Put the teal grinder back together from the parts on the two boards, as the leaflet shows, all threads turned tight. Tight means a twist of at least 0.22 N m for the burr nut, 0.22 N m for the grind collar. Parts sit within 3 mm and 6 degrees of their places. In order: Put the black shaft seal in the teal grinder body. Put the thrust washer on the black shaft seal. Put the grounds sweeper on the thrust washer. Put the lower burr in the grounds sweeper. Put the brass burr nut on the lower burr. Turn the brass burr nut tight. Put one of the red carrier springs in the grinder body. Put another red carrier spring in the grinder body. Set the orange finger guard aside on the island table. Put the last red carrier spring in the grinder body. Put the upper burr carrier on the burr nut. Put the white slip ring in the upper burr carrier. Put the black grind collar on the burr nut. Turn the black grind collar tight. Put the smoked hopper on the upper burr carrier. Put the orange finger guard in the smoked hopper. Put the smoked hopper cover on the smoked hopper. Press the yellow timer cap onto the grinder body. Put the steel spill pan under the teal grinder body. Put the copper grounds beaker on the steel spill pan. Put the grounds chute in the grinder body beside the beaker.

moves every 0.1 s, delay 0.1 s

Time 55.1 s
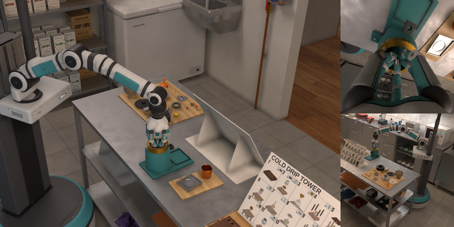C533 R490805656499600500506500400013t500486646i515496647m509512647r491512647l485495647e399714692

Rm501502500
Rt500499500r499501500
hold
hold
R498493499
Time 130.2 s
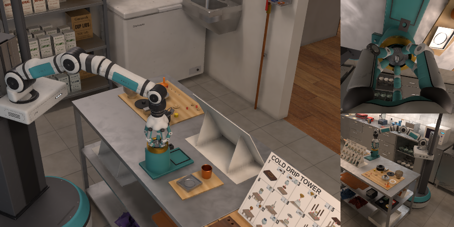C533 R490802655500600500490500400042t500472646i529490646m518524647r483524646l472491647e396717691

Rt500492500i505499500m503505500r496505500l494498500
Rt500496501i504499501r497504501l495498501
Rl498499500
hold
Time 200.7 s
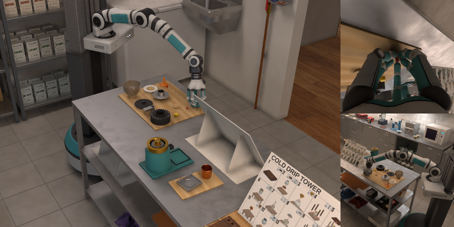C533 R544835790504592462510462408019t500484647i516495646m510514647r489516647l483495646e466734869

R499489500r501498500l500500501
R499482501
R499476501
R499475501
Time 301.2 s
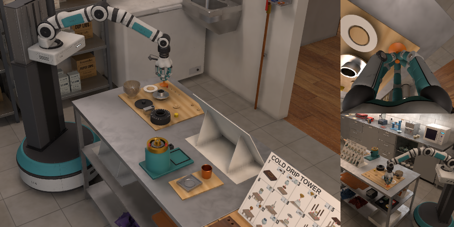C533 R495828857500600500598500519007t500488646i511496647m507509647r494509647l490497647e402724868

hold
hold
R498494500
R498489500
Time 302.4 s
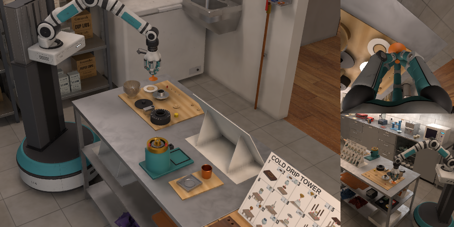C533 R475817856501600500598499519006t500489646i511496646m507509647r494509646l490497647e390702868

R435497484500501501500r507486491l515503491
R436499481
R438500477
R440501473
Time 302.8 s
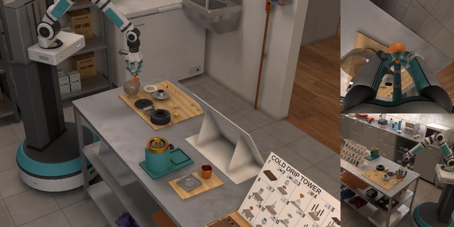C533 R447816849501600500598499518006t500489646i511496646m507509646r494509646l490497647e374686866

R442503469500501501500
R443505466
R446507463
R450508460
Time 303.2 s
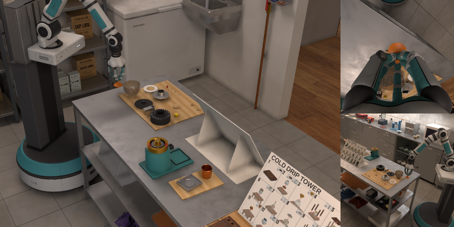C533 R422818835501600500599499517006t500489646i511496646m507509647r494509646l490497647e361679861

R458509462
R466511466
R476513474
R484513481i485506490m490489490r506485491
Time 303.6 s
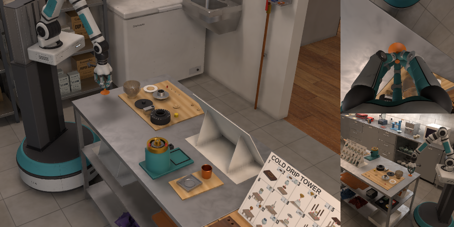C533 R405823819500600500599500517006t500489646i511496646m507509647r494509646l490497647e355678854

R492512490500501500500
R497511496
R499509499
R499507500t500508496i488505493m492491494r505488493l513503493
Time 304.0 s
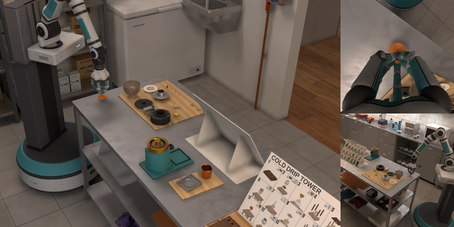C533 R403828815500600501599500516006t500489646i511496646m507509646r494509647l490497647e357680849

R500504500t500503499i495502498m497496498r502495498l505501498
R500501500t500499500i501500500m501500500r500501500l500500499
Rl499500500
Rt500499499m500501499r499501499
Ri500500499m500501499l499500499
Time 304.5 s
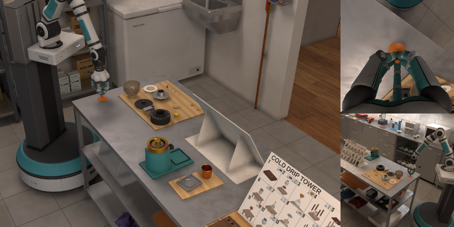C533 R403830815500600500599500516010t500487647i513496647m508510647r493510647l488496647e359681848

Rt500498500i502499500m501502500r498502500l498499500
Rt500493500i506498500m504506500r496506500l493498500
Rt500494500i506498500m503505500
Ri504499500m502503500r497504500
Rt500499500r499501500l498499500
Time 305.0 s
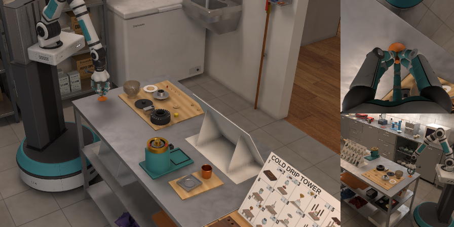C533 R403830815500600500599500516020t500481646i517494646m510515646r490515646l483495647e359681848

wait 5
R499499501
hold
hold
hold
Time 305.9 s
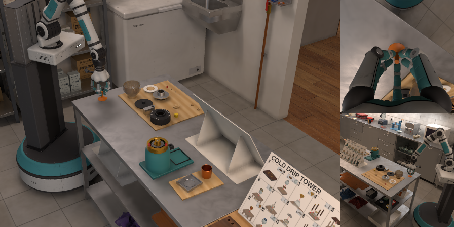C533 R403830816500600500599500516023t500480646i518494646m511515646r489516646l481494647e359681848

R499494500
R499488500
R499481500
R500476500t500498500i503499500m502502501r499502500l498500500
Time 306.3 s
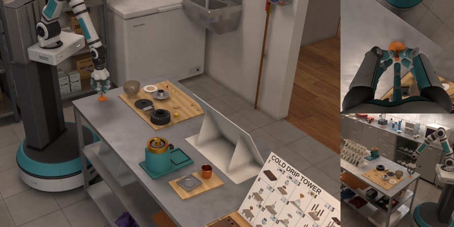C533 R403826816500600500599500516023t500480646i518494646m511515646r489516646l481494647e357680849

R507473502500499500500t500495500i506498500m504505501r497504500l495499500
R517474506r497504500
R533477511500498500500m502503500
R546481515500496500500
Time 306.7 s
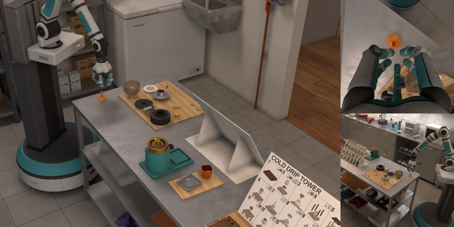C533 R408815817500600500598500517032t500476646i523492646m514519647r486519646l477493647e352676854

R555486518500495500500
R559490520500495500500
R560494520501494500500
R559496520501493499500
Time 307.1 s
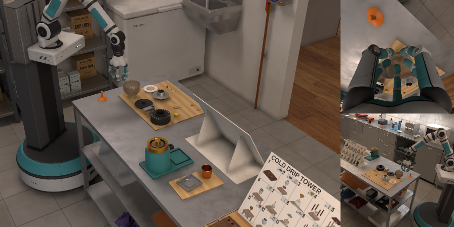C533 R433810826499600500597501525033t500475646i524492646m514520647r486520646l476493647e361680857

R559498520500493499500
R560500520500494499500
R560503519500494499500
R559506519500493499500
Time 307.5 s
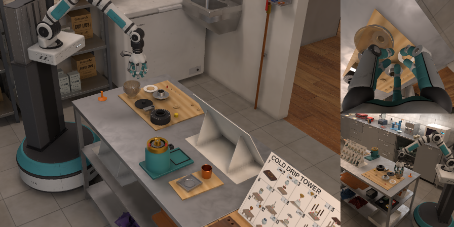C533 R460810835499600500594501534033t500475646i524492646m514520647r486520646l476493647e376690859

R558508519501493499500
R557510519501494499500
R552513517500496499500
R545516515500497499500
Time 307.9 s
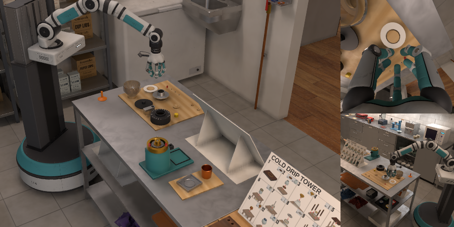C533 R486814843499600500590501543033t500475646i524492646m514520647r486520646l476493647e393708862

R534517510500498498500
R523518507500498498500
R512514503
R504510501
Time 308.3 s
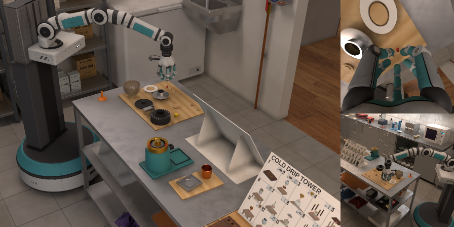C533 R500822848499600500589500546033t500475646i524492646m514520647r486520646l476493647e403728864

R500504500
hold
hold
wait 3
R498498499
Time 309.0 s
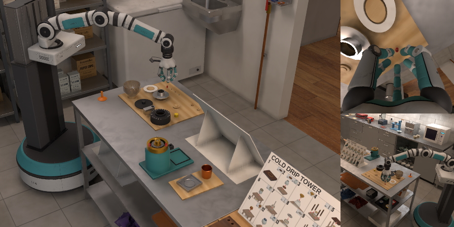C533 R500824848500600500589500546033t500475646i524492646m514520647r486520646l476493647e404731864

hold
hold
hold
R499505499t500503500i497501500m498497500r502497500l504501500
R499512499t500504500i496502500m497496500r503496500l505501500
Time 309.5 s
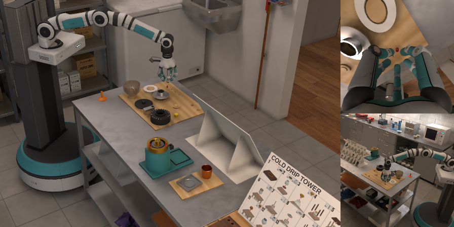C533 R500824848500600500589500546033t500475646i524492646m514520647r486520646l476493647e404731864

R498517500t500504500i496502500m497496500l505501500
R498517500500500500500t500501500i499500500m499499499r500499500l502500499
R498516500t500504498i494502497m496495497r503495497l506502497
R499513500t500501500i499500500m499499500r501499500l501500500
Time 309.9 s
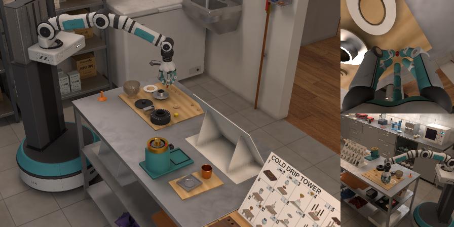C533 R500831848500600500589500546025t500479646i521494647m512516647r488517647l481494647e405735863

R499509500i499500500m500499500r501499500l501501500
R499506499t500502499i496501498m498497498r503497498l504502498
R499502499t500507497i490503495m494492495r506492495l510503495
Rt500499501i501500501m501501501r499501501l499500501
